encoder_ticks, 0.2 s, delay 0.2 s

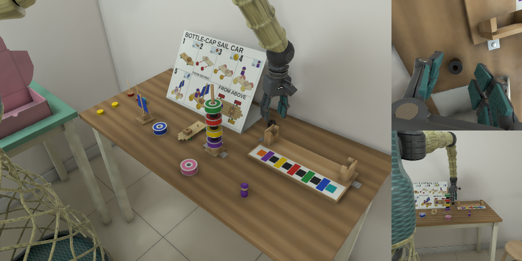R joints 106 36 -1 69 -15 -37 -68, 763 -652 69, -1 1 -100, -71 71 2, 54. Torso joints 801. Camera -153 -947 721, 65 46 -61, 53 -85 -7
3257,2456,2041,2828,1880,1631,1277,54,801

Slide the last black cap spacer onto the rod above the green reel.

3247,2454,2046,2820,1881,1636,1278,54,801
